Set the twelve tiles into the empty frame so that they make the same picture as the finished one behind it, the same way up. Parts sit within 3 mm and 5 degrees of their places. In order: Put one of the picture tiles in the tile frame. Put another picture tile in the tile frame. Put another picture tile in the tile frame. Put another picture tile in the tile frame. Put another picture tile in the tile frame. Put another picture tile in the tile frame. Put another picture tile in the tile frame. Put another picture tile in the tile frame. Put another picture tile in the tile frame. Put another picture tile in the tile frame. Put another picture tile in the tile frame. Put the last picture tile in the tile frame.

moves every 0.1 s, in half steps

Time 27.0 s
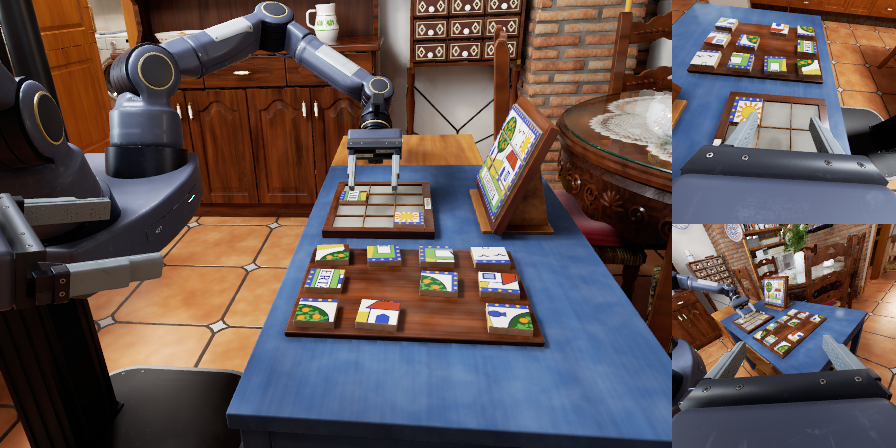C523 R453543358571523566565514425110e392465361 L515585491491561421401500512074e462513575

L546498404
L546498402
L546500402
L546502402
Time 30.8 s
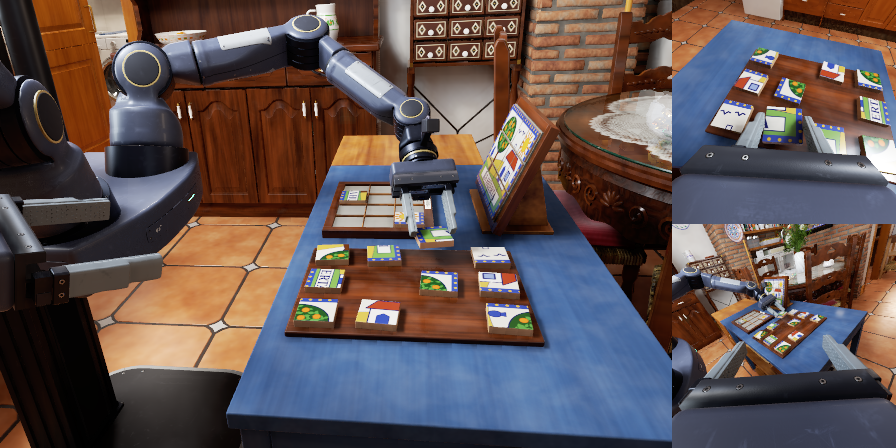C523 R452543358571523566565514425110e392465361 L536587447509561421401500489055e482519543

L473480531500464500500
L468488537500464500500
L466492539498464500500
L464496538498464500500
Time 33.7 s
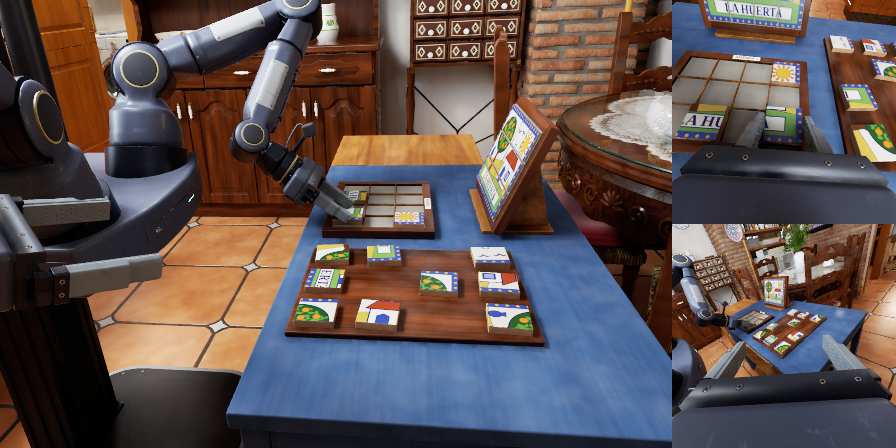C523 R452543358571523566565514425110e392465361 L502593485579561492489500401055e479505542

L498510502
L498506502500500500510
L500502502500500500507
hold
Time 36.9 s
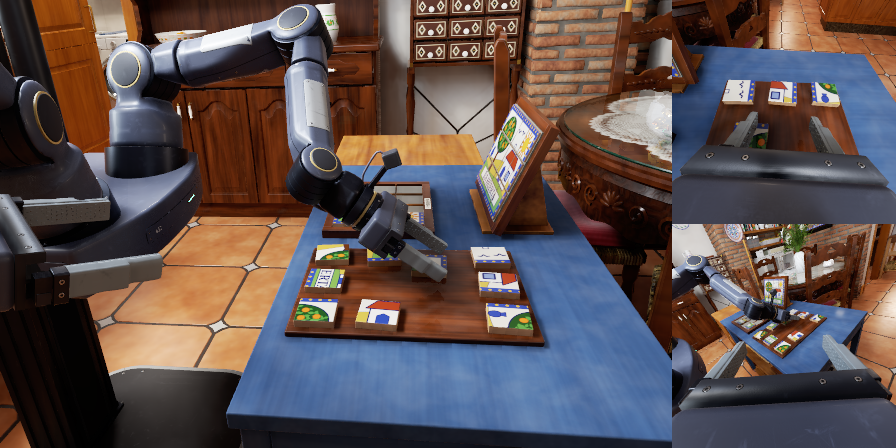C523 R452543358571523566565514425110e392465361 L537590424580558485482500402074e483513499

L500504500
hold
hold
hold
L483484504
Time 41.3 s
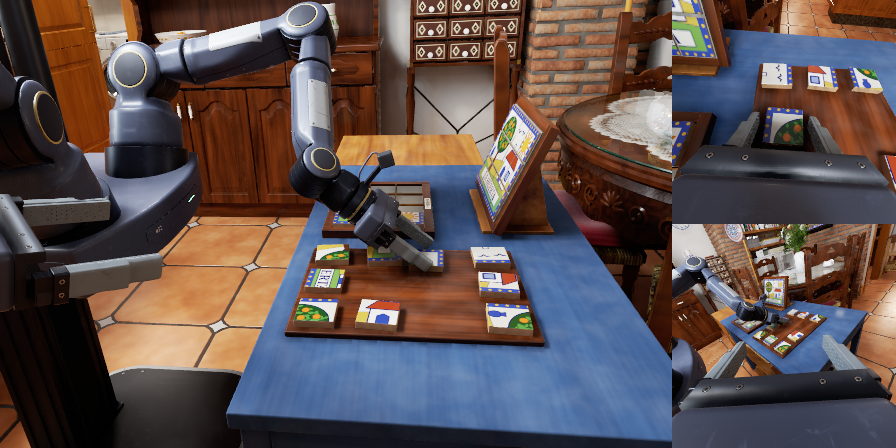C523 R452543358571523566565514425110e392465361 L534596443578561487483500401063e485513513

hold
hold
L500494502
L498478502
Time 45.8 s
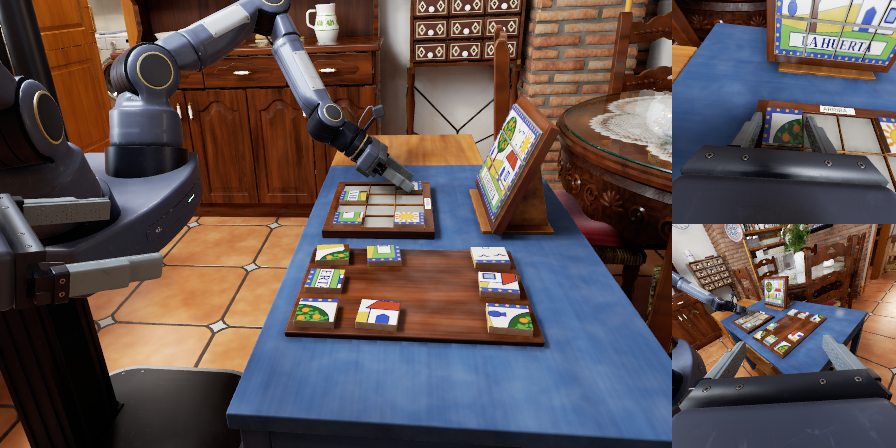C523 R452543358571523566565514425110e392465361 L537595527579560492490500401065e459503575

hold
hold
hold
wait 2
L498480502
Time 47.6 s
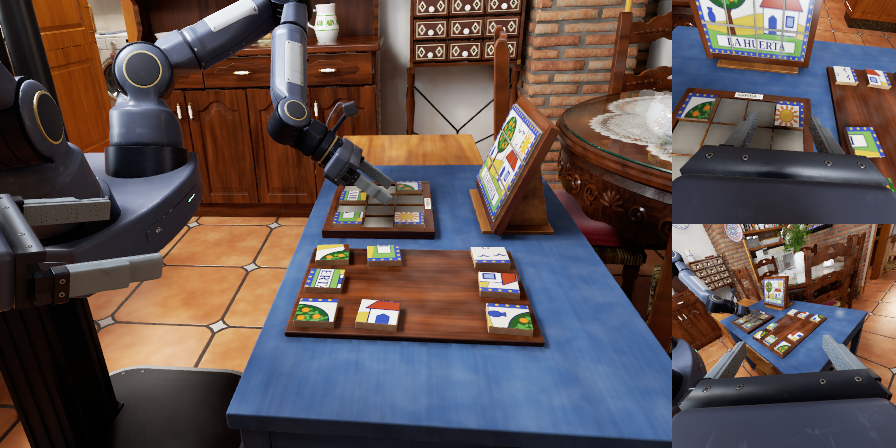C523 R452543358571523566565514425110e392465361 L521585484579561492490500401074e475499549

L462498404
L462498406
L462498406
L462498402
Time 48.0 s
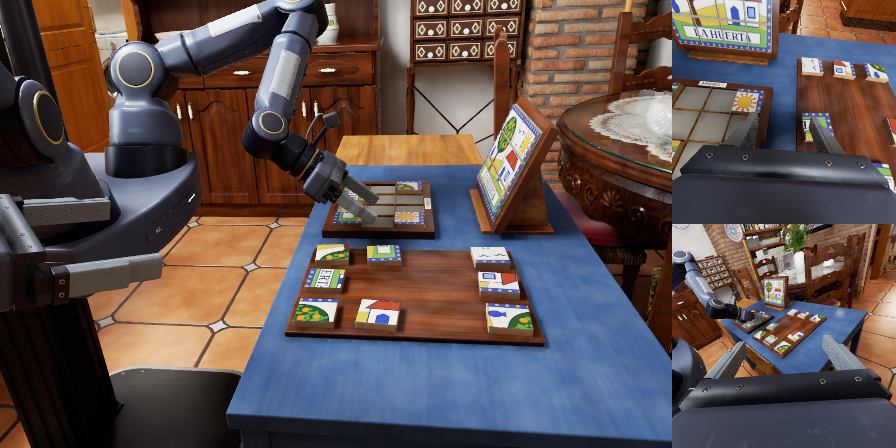C523 R452543358571523566565514425110e392465361 L512585463579561492490500401074e482504529

L462500404
L462500402
L462498406
L461498408
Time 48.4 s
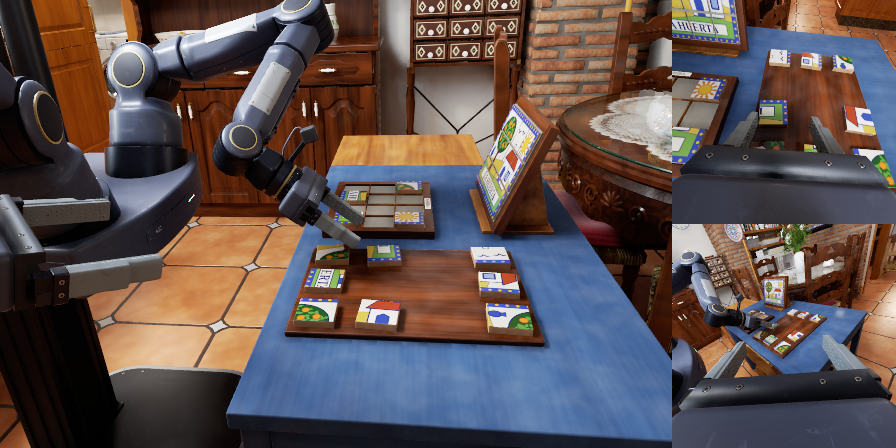C523 R452543358571523566565514425110e392465361 L504585442579561492490500401074e484509508

L462498406
L462502404
L464504406
L465510414
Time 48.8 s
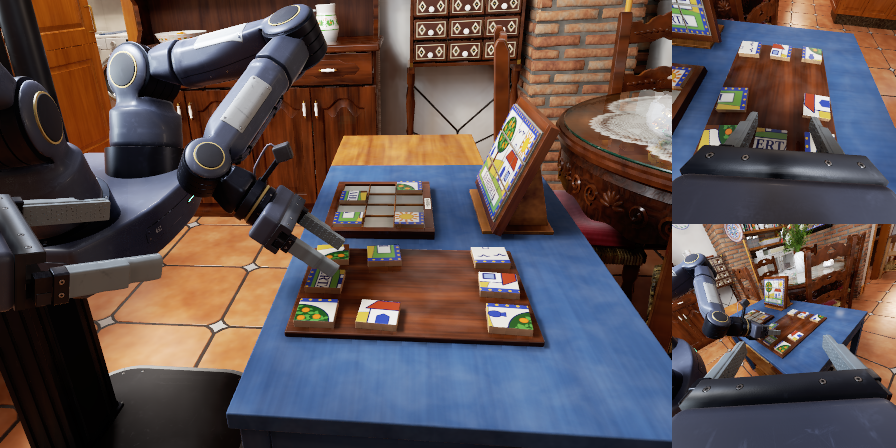C523 R452543358571523566565514425110e392465361 L496586421579561492490501401074e480513488

L469514426
L478516445
L484516462
L490512479
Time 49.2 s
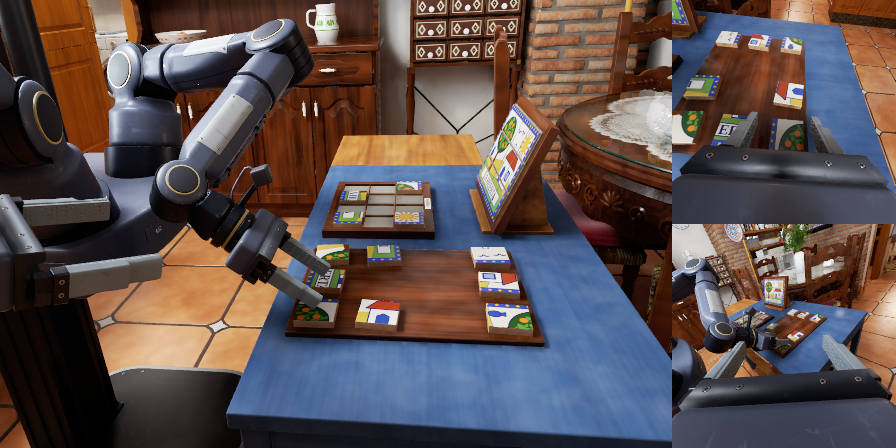C523 R452543358571523566565514425110e392465361 L491589408579561492490501401074e475518475

L495506493
L498502500
hold
hold
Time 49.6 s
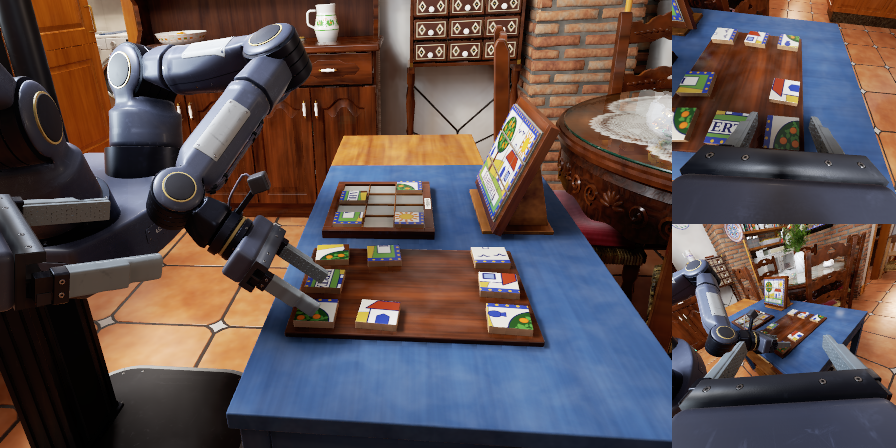C523 R452543358571523566565514425110e392465361 L491590407579561492490500401074e475519474

hold
hold
hold
L500498504
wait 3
L496516504
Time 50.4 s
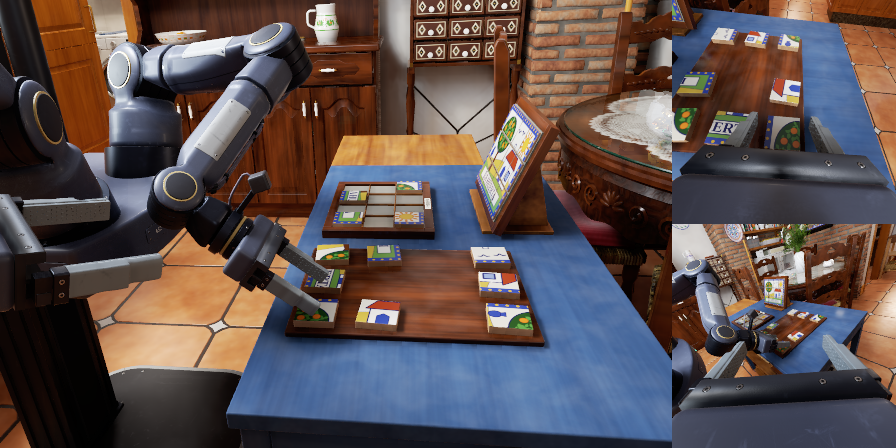C523 R452543358571523566565514425110e392465361 L491590407579561492489500401074e475519475

L494534503500502500500
L496530504
L498514504
L500504502
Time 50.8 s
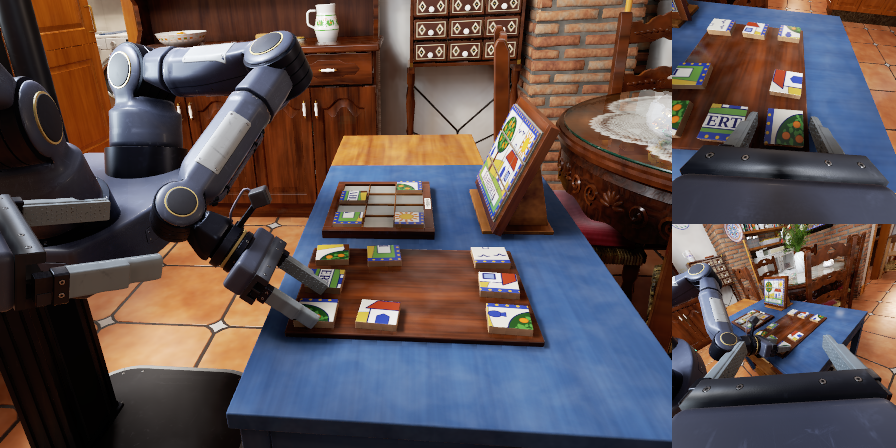C523 R452543358571523566565514425110e392465361 L490596407579561491489500401074e475522474

hold
hold
L498498502500500500472
hold
hold
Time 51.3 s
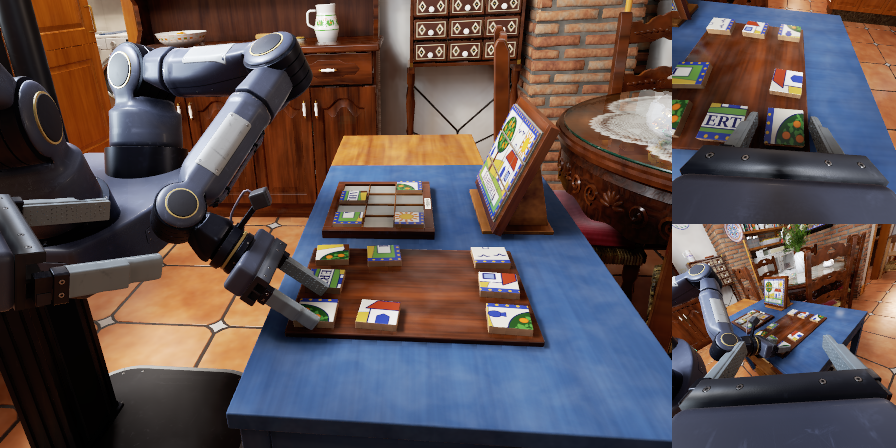C523 R452543358571523566565514425110e392465361 L491596407579561491489500401067e475522474

hold
hold
hold
L498494502
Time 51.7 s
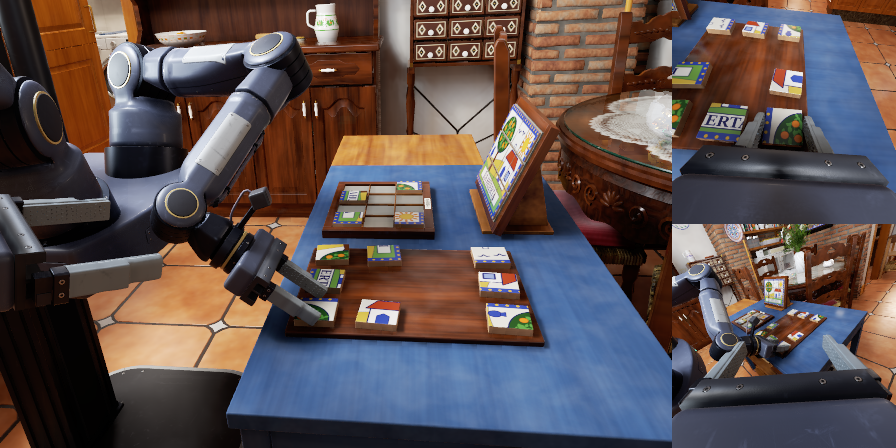C523 R452543358571523566565514425110e392465361 L490596407579561491489501401055e475522474

L498478502498508500500
L500460504498516500500
L508454517500524500500
L514460536500530500500
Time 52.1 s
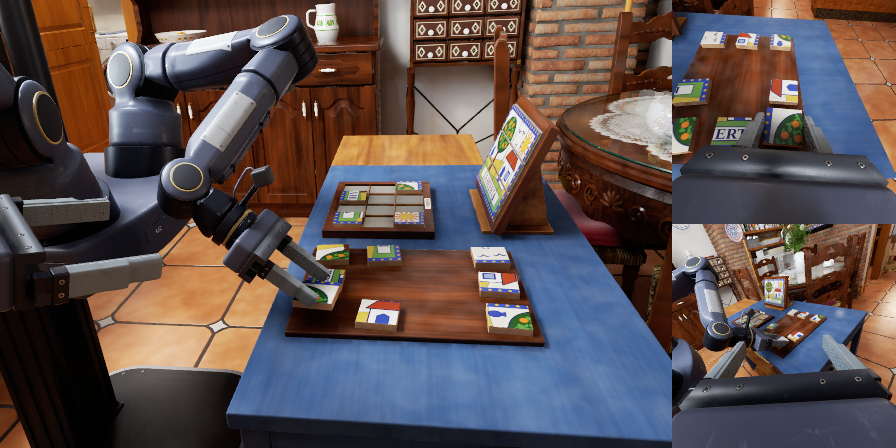C523 R452543358571523566565514425110e392465361 L491589409577561480475500403055e477516480

L524470559500534500500
L531480574500536500500
L535486584500536500500
L537492590500534500500
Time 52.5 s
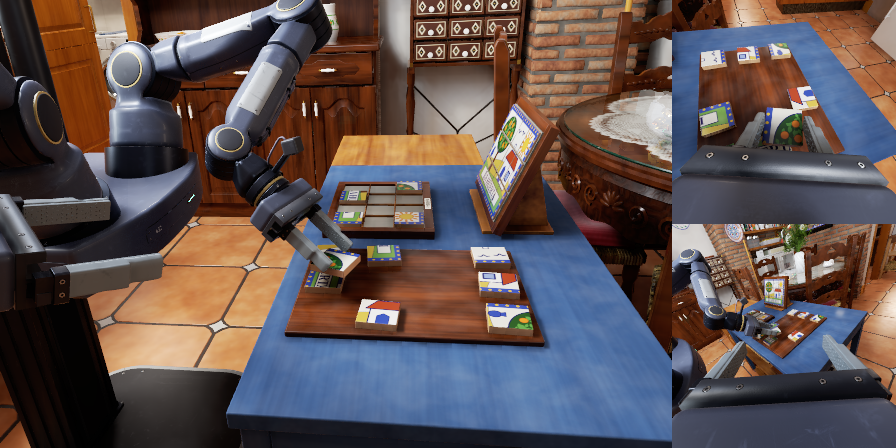C523 R452543358571523566565514425110e392465361 L498585425569561461451500413055e483507504

L536496594500534500500
L536498594500534500500
L537500592500534500500
L537500592500534500500
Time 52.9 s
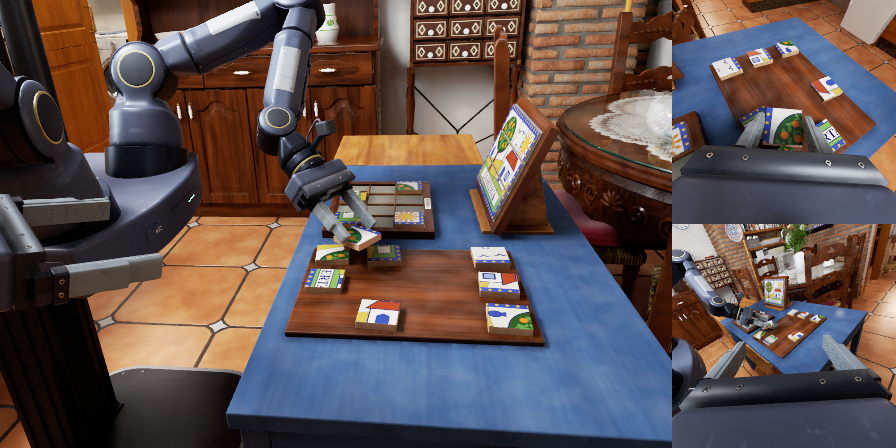C523 R452543358571523566565514425110e392465361 L507585445557561445430500428055e480501535

L537498592500534500500
L537498592500534500500
L537498592500534500500
L536500594500534500500
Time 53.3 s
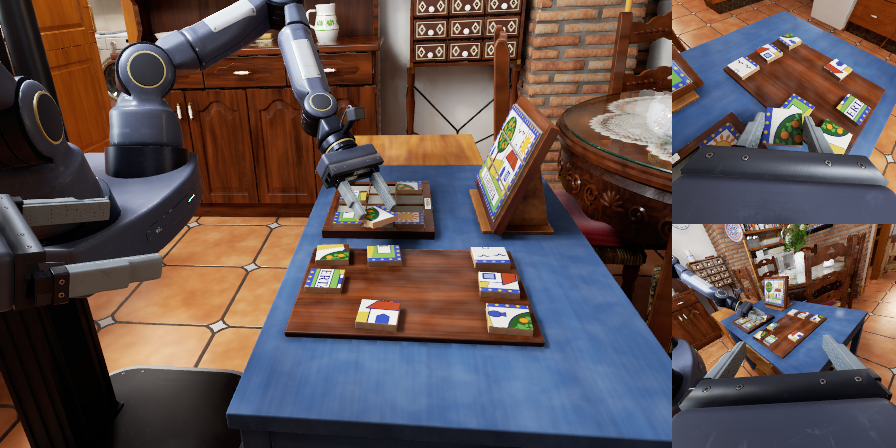C523 R452543358571523566565514425110e392465361 L514585463543561434416500445055e470499559

L533498590498534500500
L535498592498534500500
L535500592500534500500
L535500590500534500500
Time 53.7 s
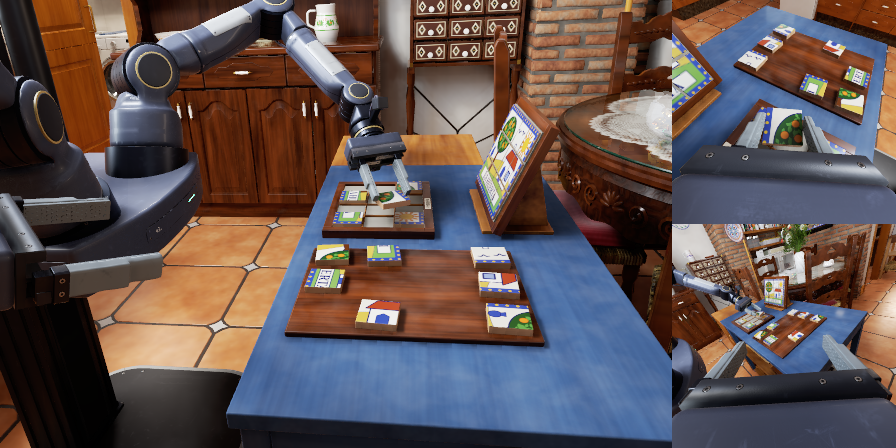C523 R452543358571523566565514425110e392465361 L523585485523561424404500471055e462505572

L536502594500536500500e496542520
L534504594500536500500e507550509
L530512584500534502500
L529516573500534502500
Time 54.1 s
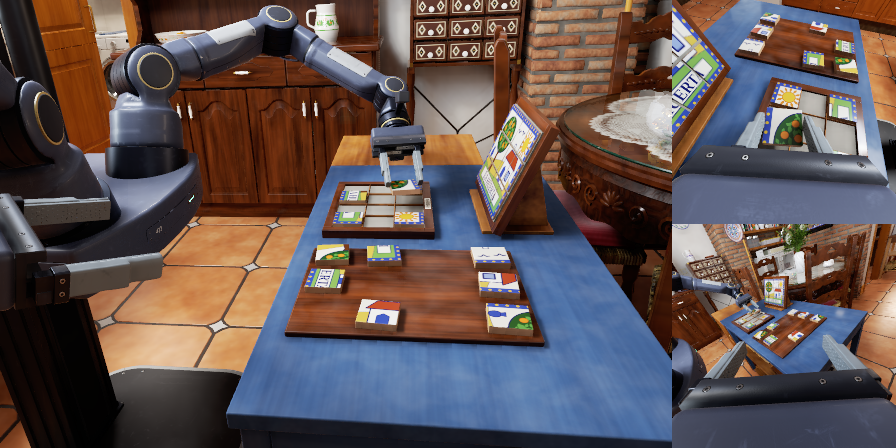C523 R452543358571523566565514425110e392465361 L531587504503561421400500496055e463515575

L520518554500530500500
L511518533500522500500
L504514519500514500500
L501508508
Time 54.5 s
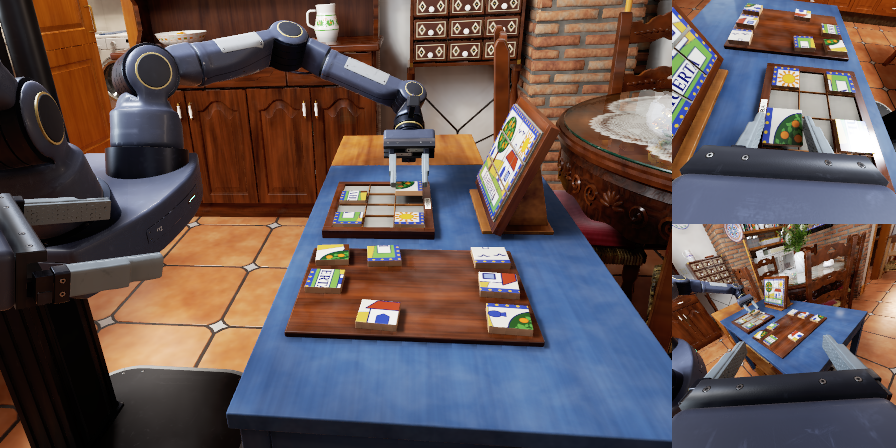C523 R453543358571523566565514425110e392465361 L534590511492560421401500510055e468523570

L500504502
hold
hold
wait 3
L498498498
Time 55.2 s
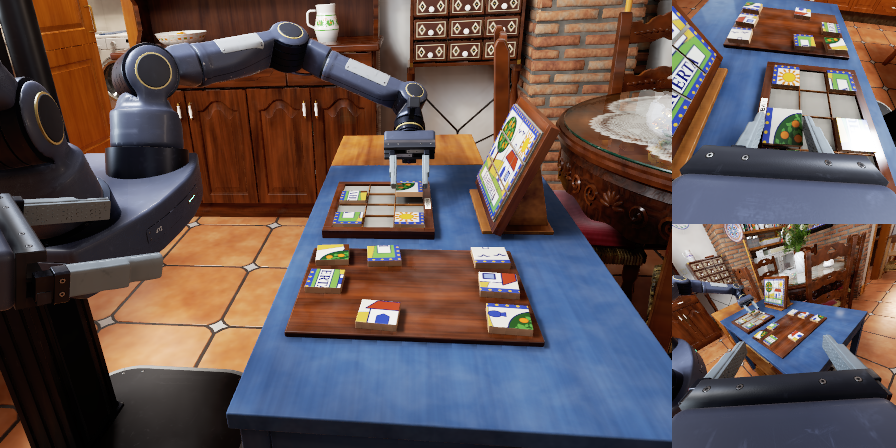C523 R452543358571523566565514425110e392465361 L534591511491561421401500511055e468523569

hold
hold
hold
L498508500
L498516500500502500500
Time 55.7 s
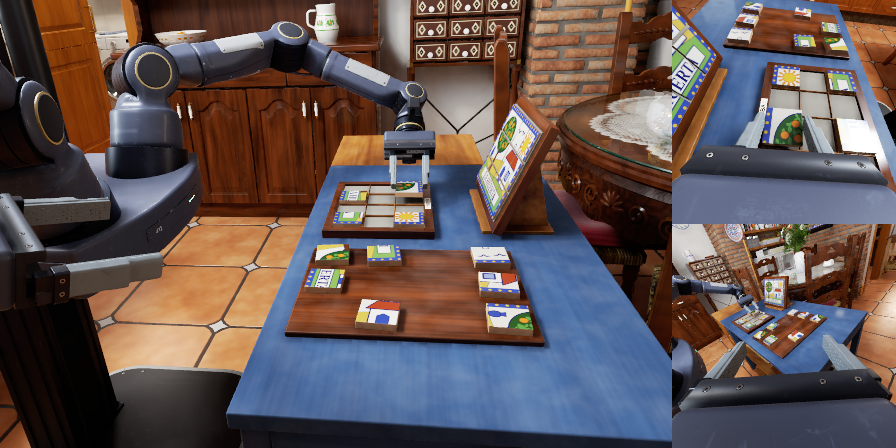C523 R452543358571523566565514425110e392465361 L534592510491561421401500511055e469524569

L500518500
L500514502
L498508502
L498504502500500500510
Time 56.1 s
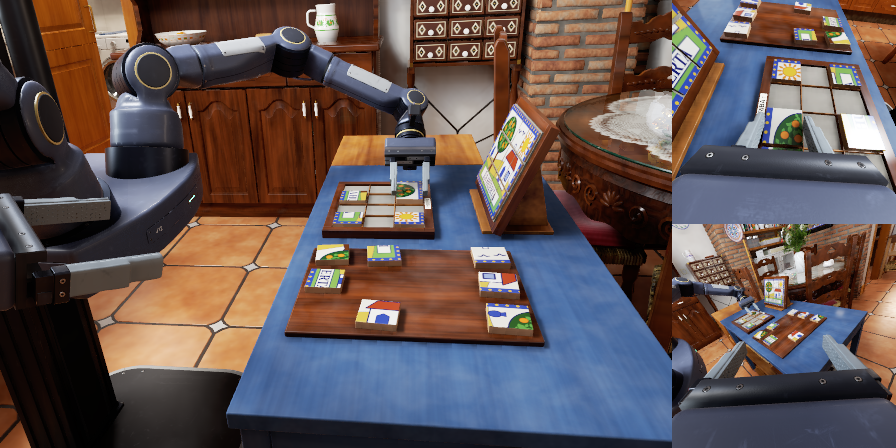C523 R452543358571523566565514425110e392465361 L534595510491561421401500512055e469526568

L498502500500500500507
hold
hold
hold
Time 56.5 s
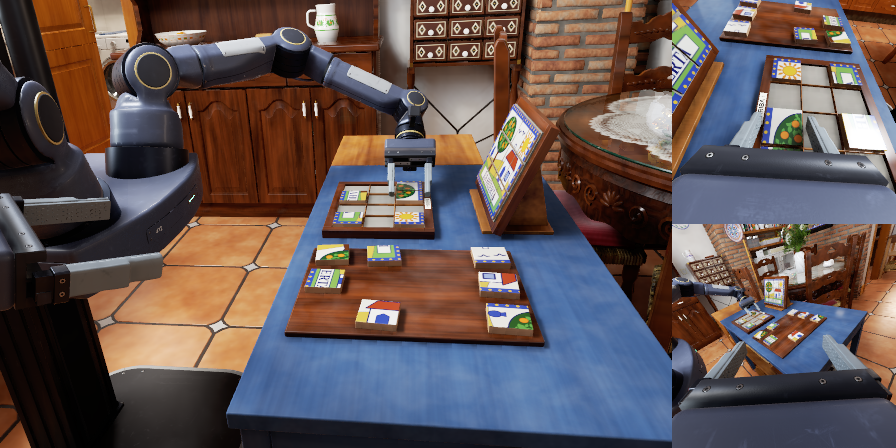C523 R452543358571523566565514425110e392465361 L534596510491561421401500512062e470526568

hold
hold
hold
L498480500
L496462498500500500512
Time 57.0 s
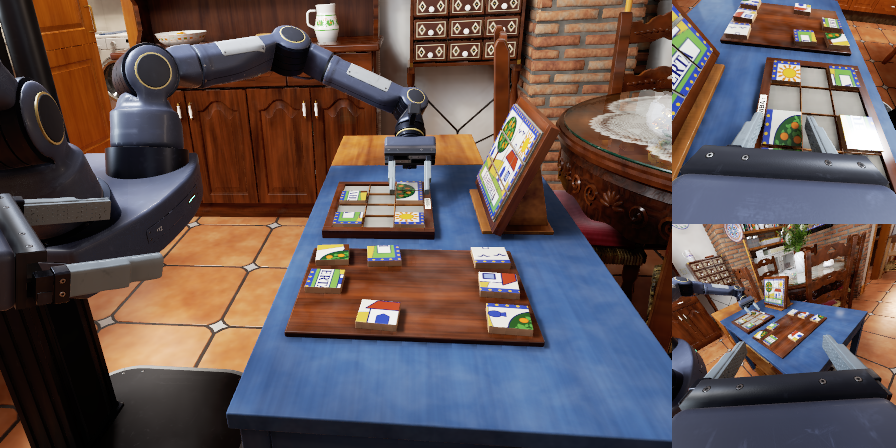C523 R453543358571523566565514425110e392465361 L534593510491561421401500512062e469525568

L490456485
L481460466
L472470445500500498500e489470509
L463480428
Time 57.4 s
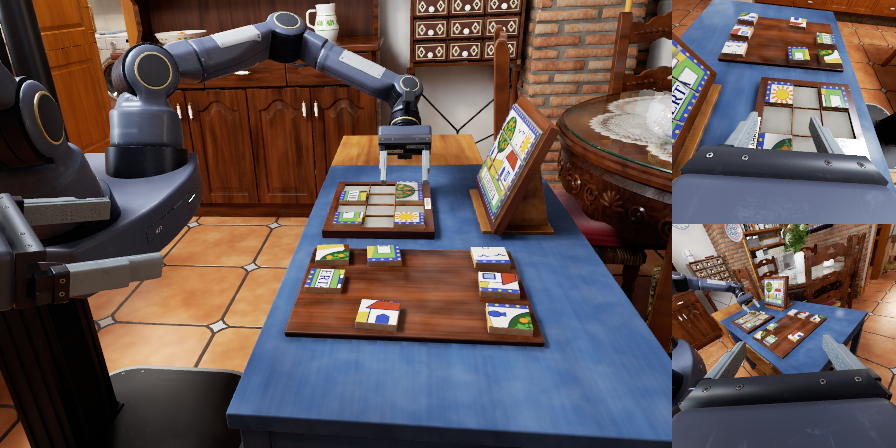C523 R452543358571523566565514425110e392465361 L529586501491561421401500511074e467518570

L456490419502500500500
L453492411
L453496409
L453498411e512488481
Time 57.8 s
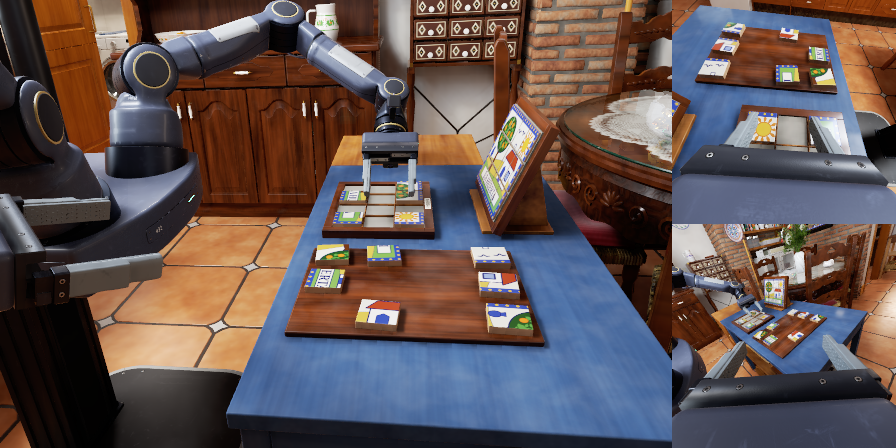C523 R452543358571523566565514425110e392465361 L520585482491562422401500512074e468512568

L451498410502500500500e514488477
L451498408
L453498409
L455498413500502498500
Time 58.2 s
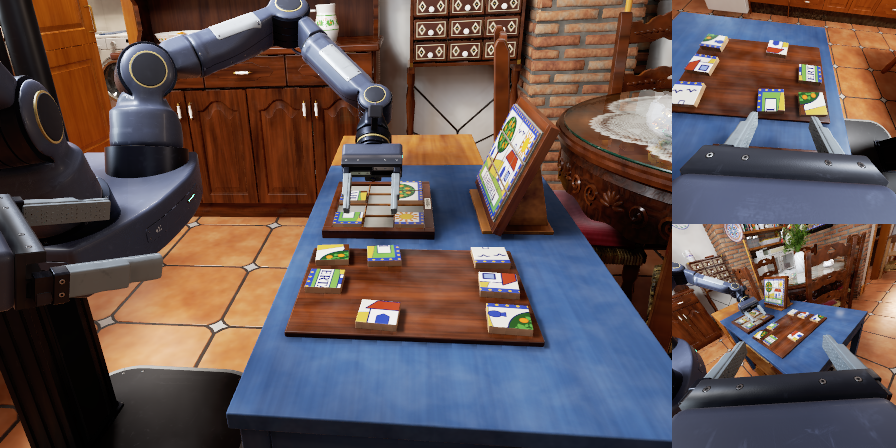C523 R452543358571523566565514425110e392465361 L510585463491563423401500512074e472509562

L453498409
L451500408502500500500
L451502408
L455504413
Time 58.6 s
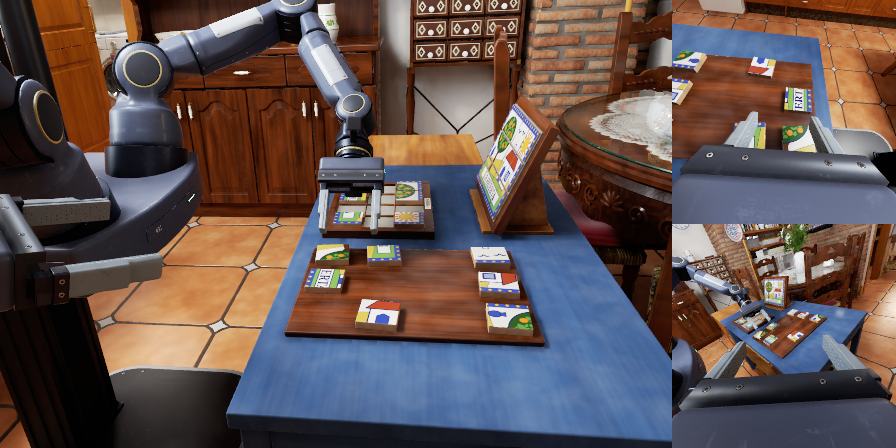C523 R452543358571523566565514425110e392465361 L500585443490563423401500512074e477506549

L456510419e525504438
L461514428e522510442
L471516447502500498500e517510452
L481514466e510504465
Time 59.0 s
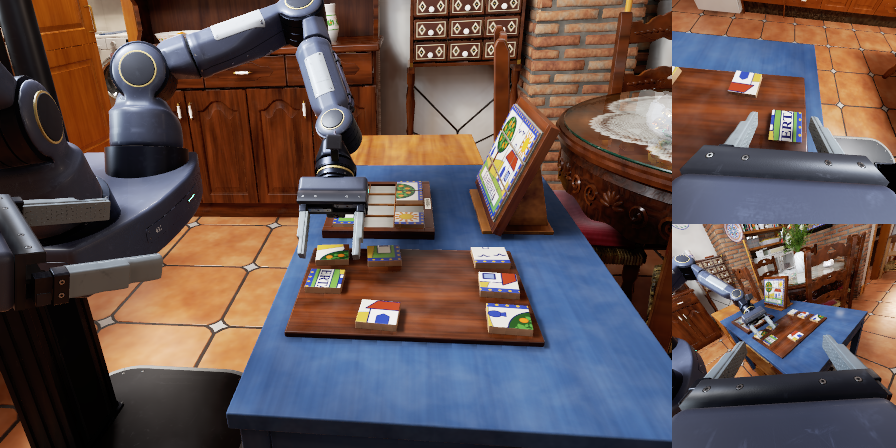C523 R452543358571523566565514425110e392465361 L493589429491564424401500512074e481507537

L488510483e506506479
L494508495e503504492
L498504500
hold
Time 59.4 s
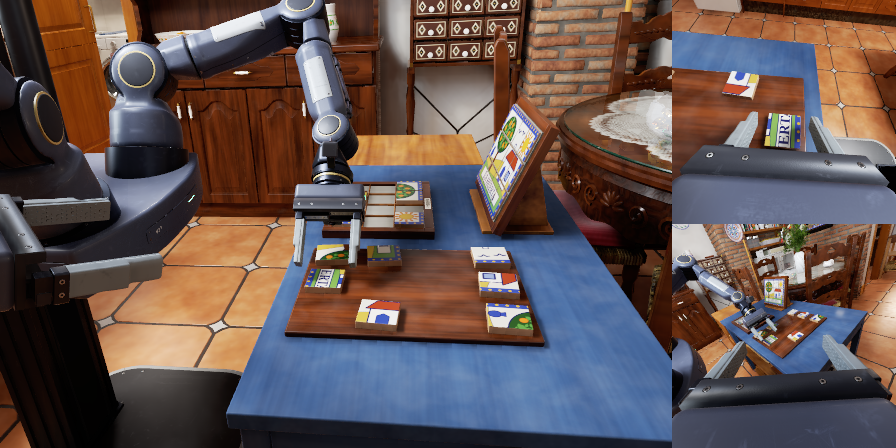C523 R452543358571523566565514425110e392465361 L492590427491564424401500512074e482507534

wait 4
L498498504
hold
hold
L500500502
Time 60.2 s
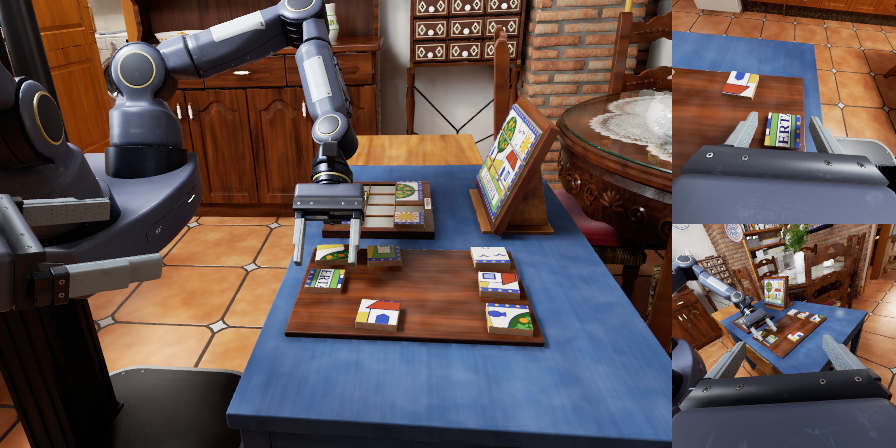C523 R452543358571523566565514425110e392465361 L492590427491564424401500512074e482507534

hold
L498502502
L498516502500502500500
L496530502500504500500
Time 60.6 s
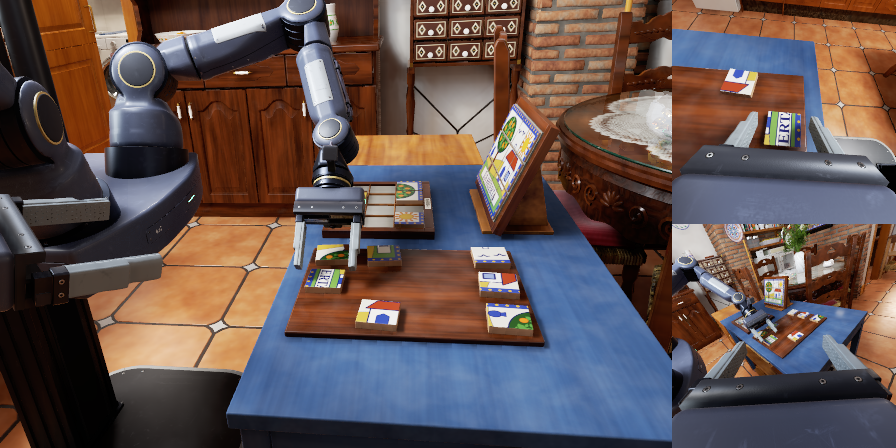C523 R452543358571523566565514425110e392465361 L491593427490564424401500513074e483509534

L498528502
L498514502
L498504502
hold
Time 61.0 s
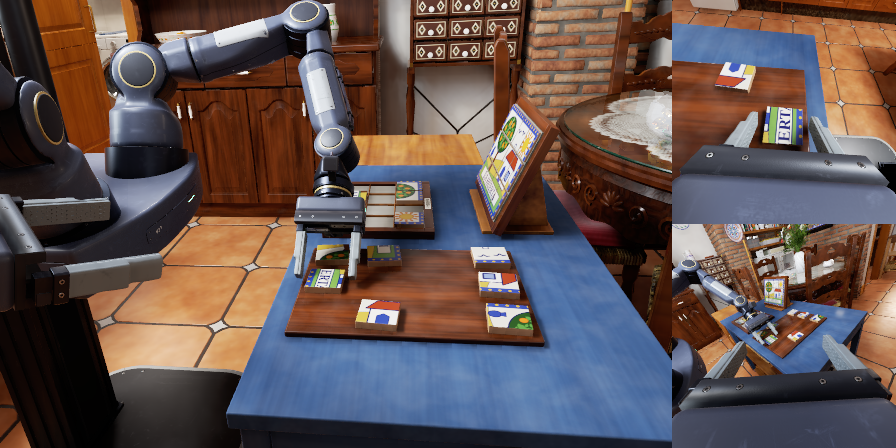C523 R452543358571523566565514425110e392465361 L491596427489564424401500514074e484512534

hold
L500498502500500500472
hold
hold
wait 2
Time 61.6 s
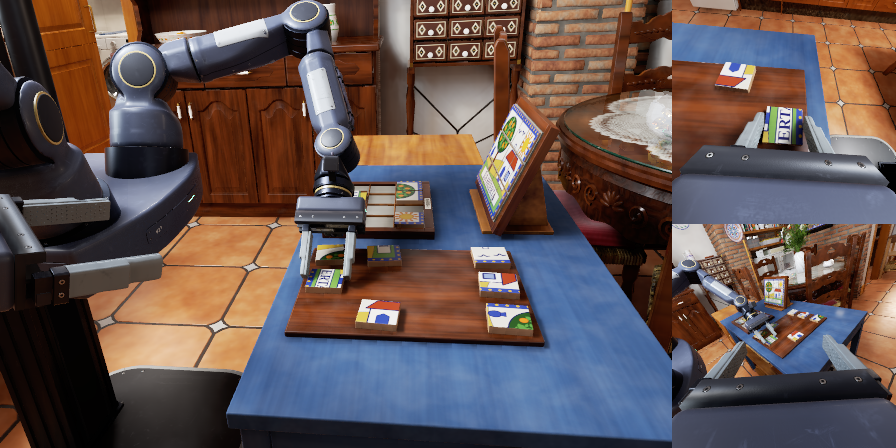C523 R452543358571523566565514425110e392465361 L491596427489564424401500514056e484512534

hold
L498488502
L498470502
L499456510
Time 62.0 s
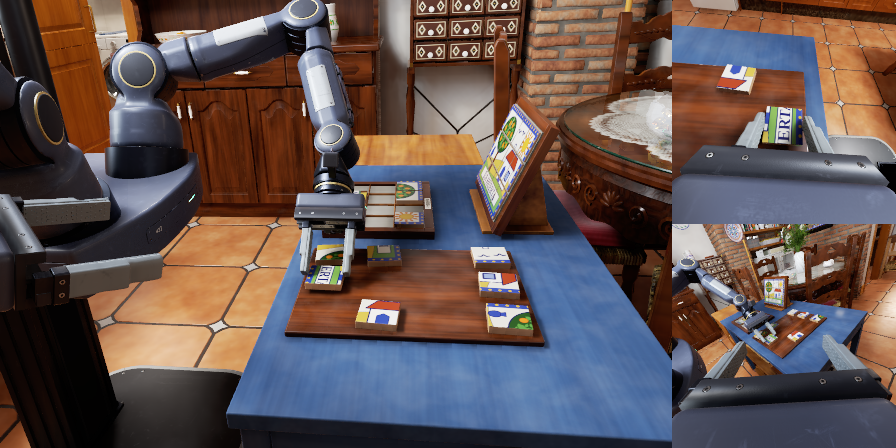C523 R452543358571523566565514425110e392465361 L491594427489564424401500514055e483510534

L503456528
L507464553
L510474575
L513484590498498500500
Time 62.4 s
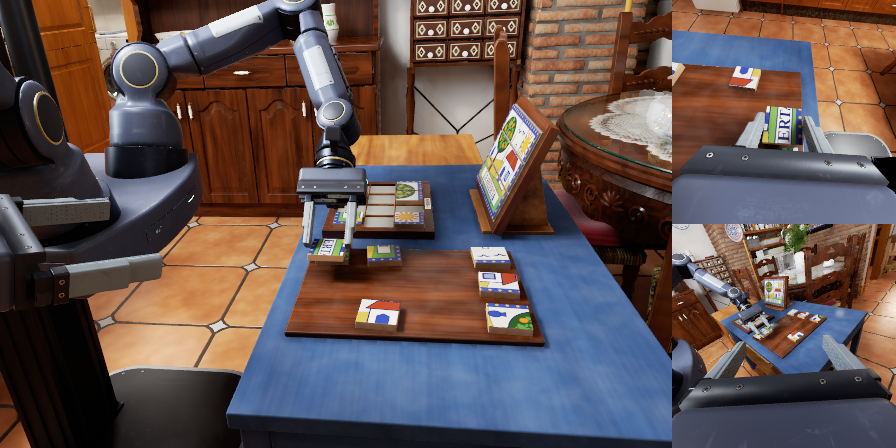C523 R452543358571523566565514425110e392465361 L493586438490565424401500514055e479504543

L514492598e465506585
L513496604e461510582
L515498606e456504578
L513498604e455504570
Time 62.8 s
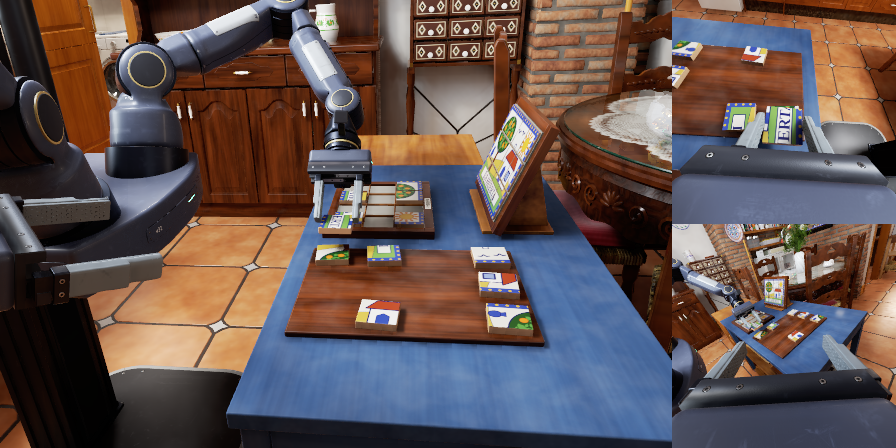C523 R452543358571523566565514425110e392465361 L496585459490564424401500513055e470504561

L515498606e453504565
L515500604500498500500e454504558
L515506604e457506550
L512510598e461510542
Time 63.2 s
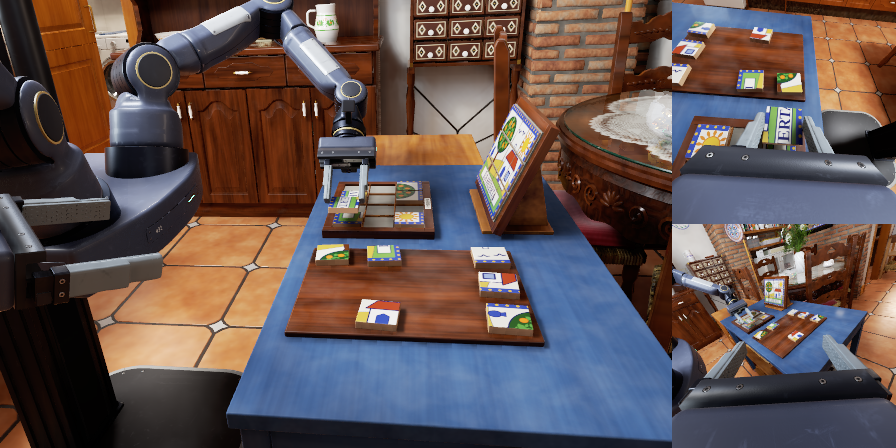C523 R452543358571523566565514425110e392465361 L499585479491564424401500512055e460505574

L511514590e468514535
L509518569e477516526
L507520551e486520519
L503518530e495512508
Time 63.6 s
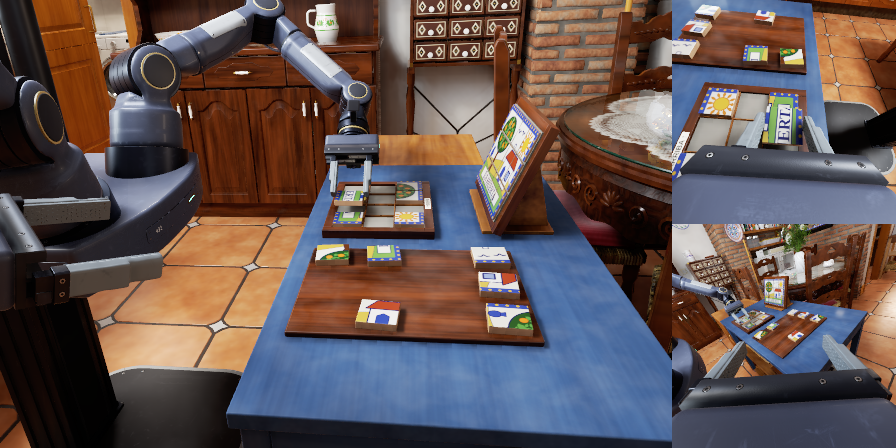C523 R452543358571523566565514425110e392465361 L502589497491564424401500512055e455508580

L502512516500498500500e498506504
L499506506e500506502
Le502504500
hold
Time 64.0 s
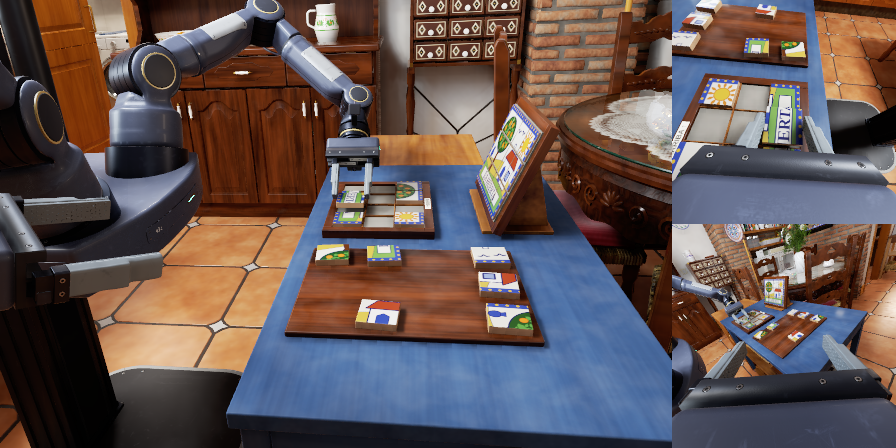C523 R452543358571523566565514425110e392465361 L503591499492564423401500511055e454510581

hold
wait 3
L498498498
hold
hold
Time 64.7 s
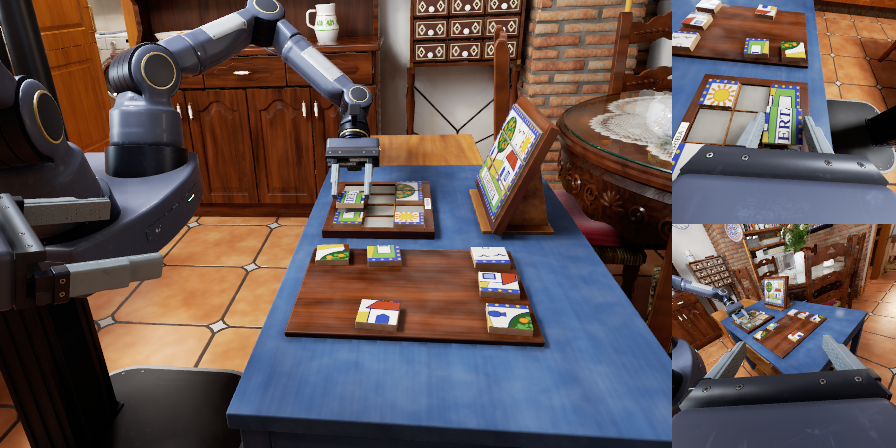C523 R452543358571523566565514425110e392465361 L503591499492564423401500511055e454509581

hold
L498508500
L498518502
L498518502
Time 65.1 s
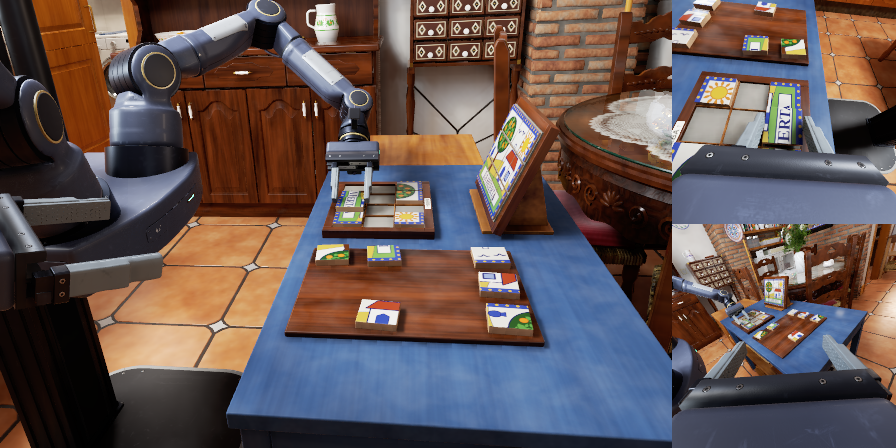C523 R452543358571523566565514425110e392465361 L502594499491564423401500511055e455511581

L498514502
L500510500
L500506500500500500510
L498502500502500500507
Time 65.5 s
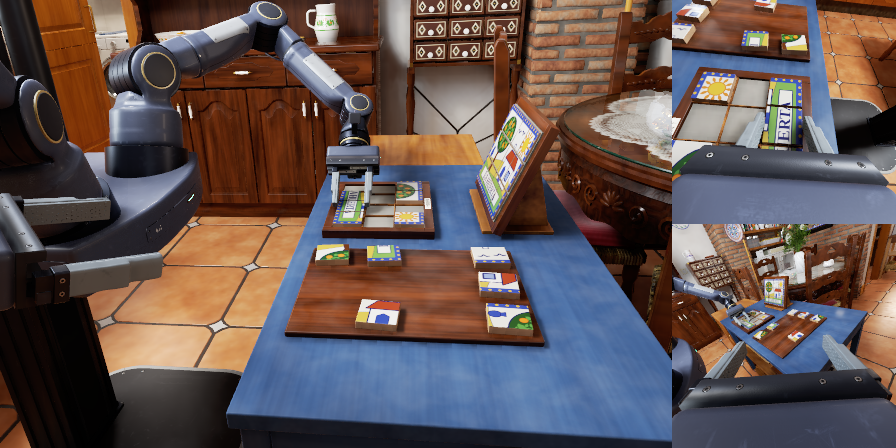C523 R452543358571523566565514425110e392465361 L503596499492564423401500511055e456513581

L498500500
L498500500500500500500
hold
hold
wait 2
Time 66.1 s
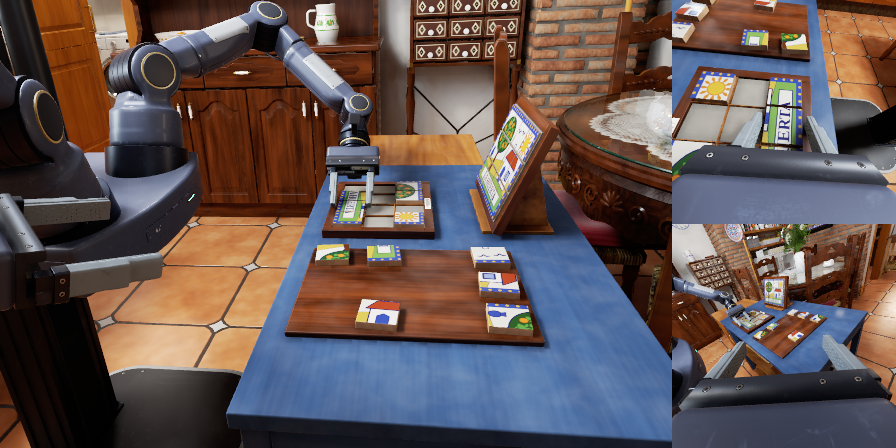C523 R452543358571523566565514425110e392465361 L502596499492564424401500511062e456512581

L498480500
L500460498500500500512
L504456480500498500500
L508460459e510480485
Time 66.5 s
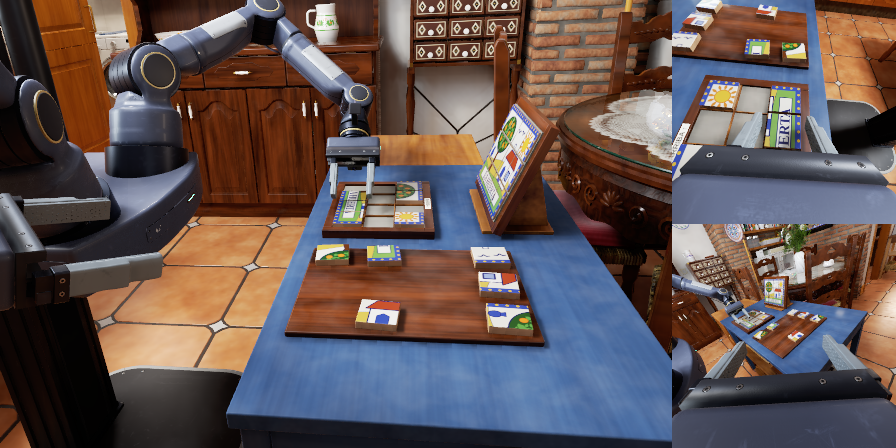C523 R452543358571523566565514425110e392465361 L503590497492564424401500510067e455508580

L515472435500496500500
L521480418500494500500
L524488400500494500500
L525494394500496500500
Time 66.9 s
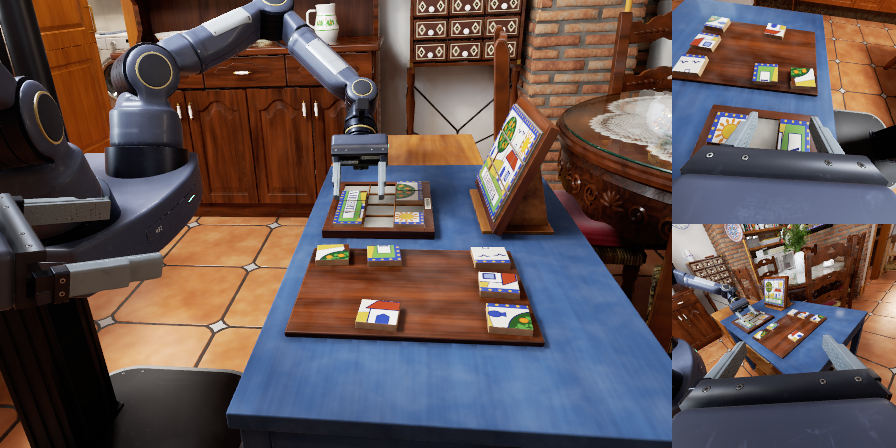C523 R452543358571523566565514425110e392465361 L507585480494564424400500507074e463506571

L527500394498494500500
L525504396498494498500e551516433
L524510406500494498500e545518436
L521514418500494500500
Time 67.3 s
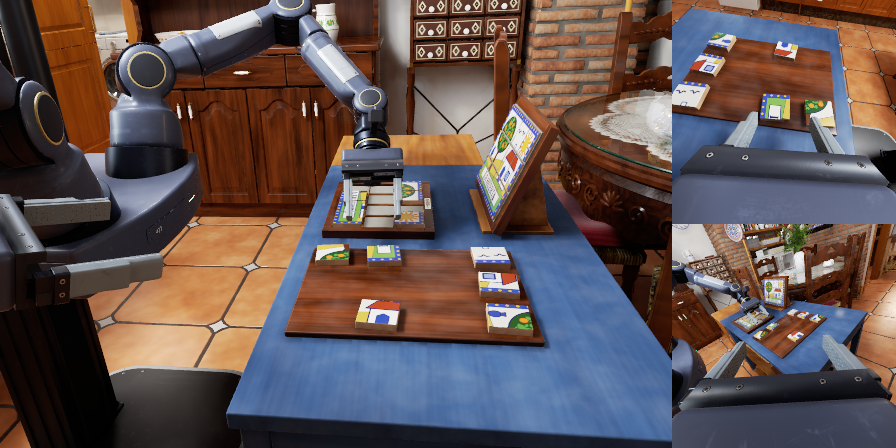C523 R453543358571523566565514425110e392465361 L512586460497564423400500504074e474508556

L515516437
L511516457500496498500
L504510478
L501506492
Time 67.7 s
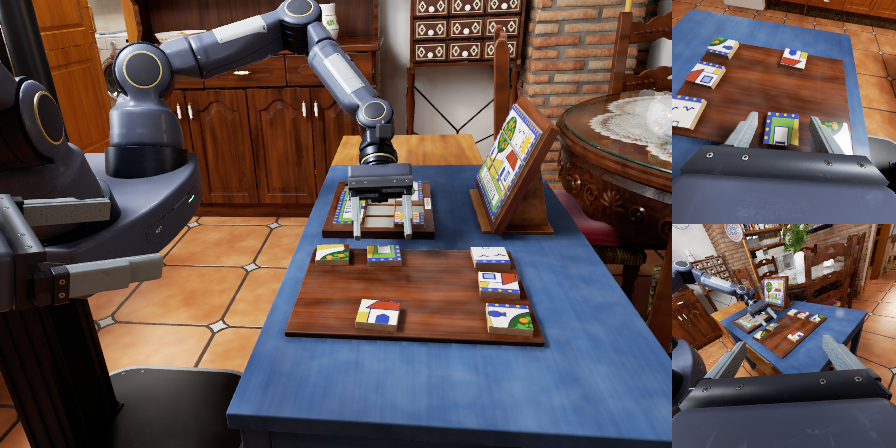C523 R452543358571523566565514425110e392465361 L515590447499564423400500501074e479511548

hold
L500500502
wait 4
L498500502
hold
hold
